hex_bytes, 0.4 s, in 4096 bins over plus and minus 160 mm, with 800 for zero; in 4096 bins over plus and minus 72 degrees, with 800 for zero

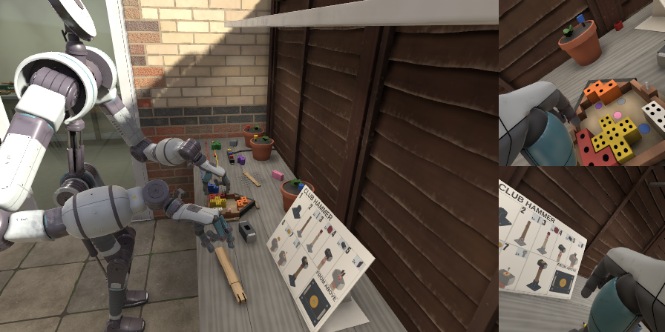R -83 622 739, 42 88 -20, 83 -47 -30, 36, tips 22 19 153, 22 96 155, 8 54 93. L -151 740 1285, 1 100 0, -98 1 -18, 56, tips 21 -6 153, 21 -110 155, 8 -55 93. Base. Camera 1571, 1 42 91, 100 -2 0

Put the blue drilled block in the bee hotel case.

800800800800800800B2B80080080080080080080080080058D87F5FE7F97EE8576F480083D8008007CD800800800800800800800
